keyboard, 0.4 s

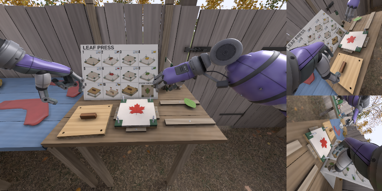R 93 219 363, -20 83 52, -97 -11 -19, 47, tips 15 16 125, 21 78 126, 4 78 125, -12 79 122. L -248 184 260, 0 100 0, -56 0 -83, 42, tips 15 -8 117, 15 -86 119, 6 -44 74, -10 -40 66. Base. Head 0 35. Camera 336, 0 57 82, 100 0 0

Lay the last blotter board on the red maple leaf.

R> d32 f10 w26 i15 q2 j5 x10 thumb 0 3 0 index 0 -4 0 ring 0 -1 0
